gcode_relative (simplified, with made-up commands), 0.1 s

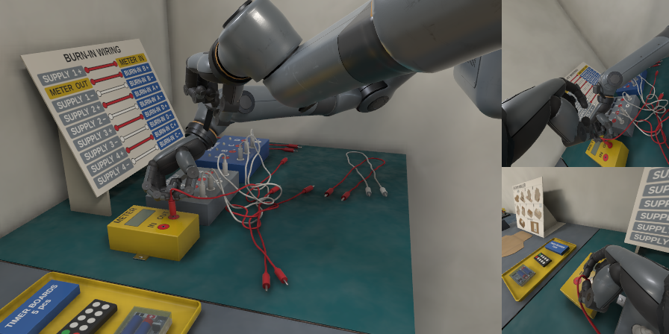R 595 99 83, -31 63 -71, 94 31 -14, 0, tips 17 36 106, 25 56 107, 6 44 74, -13 40 66. L 502 118 260, 30 -33 -90, -63 64 -45, 7, tips 17 -30 108, 25 -63 109, 6 -44 75, -13 -40 66. Base. Camera 252 762 424, 26 -90 -35, -96 -28 0

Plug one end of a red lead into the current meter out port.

T1 G91 G1 X-0.1 Y0.0 Z-0.5
T1 M100 (thumb) 1.1 5.7 -3.2
T1 M100 (index) -0.3 -5.3 -3.2
T1 M100 (middle) 0.0 0.0 -1.6
T1 M100 (ring) 0.1 0.2 -2.0
T2 G91 G1 X0.0 Y0.0 Z0.0 A0.0 B0.0 C0.0 S7.5
